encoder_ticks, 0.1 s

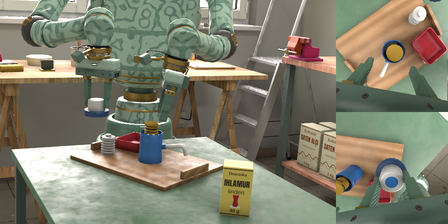R joints 57 19 -53 87 92 -128 -65, 523 -121 157, 0 0 -100, -36 -93 0, 46. L joints 55 2 -35 67 78 -121 -13, 568 57 147, -2 -19 -98, -100 -3 3, 75. Torso joints 262. Base. Camera 1986 -14 466, -97 6 -22, 5 100 6
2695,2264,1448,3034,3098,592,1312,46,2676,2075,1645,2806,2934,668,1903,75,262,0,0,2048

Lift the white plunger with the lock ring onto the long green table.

2634,2313,1477,3051,3046,639,1448,38,2702,2016,1586,2778,2881,622,2032,75,260,0,0,2048
